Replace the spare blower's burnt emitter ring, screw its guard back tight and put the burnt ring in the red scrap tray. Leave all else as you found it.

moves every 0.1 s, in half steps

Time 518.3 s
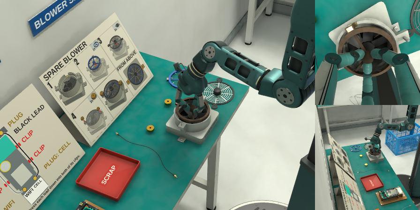C543 R511741501500600500600500505016t500485652i514508652m485509652e577681458

hold
R498496500
hold
R500498500
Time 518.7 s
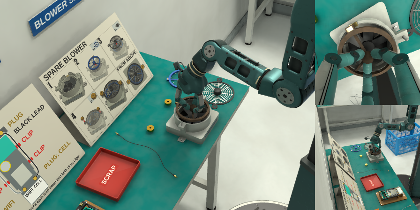C543 R511740501500600500600500505016t500485652i514508652m485509652e577681458

hold
hold
R500484500500498500500
R498468498500496500500
R484458486500488500500
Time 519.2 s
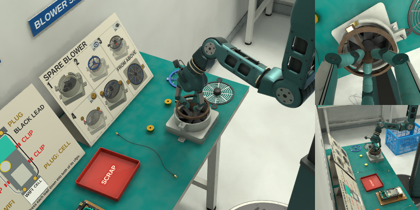C543 R511737501500600500600500506016t500485652i514508652m485509652e577681458

R466460472500482500500
R448470461500480500500
R440482455498482500500
R438488455498484500500
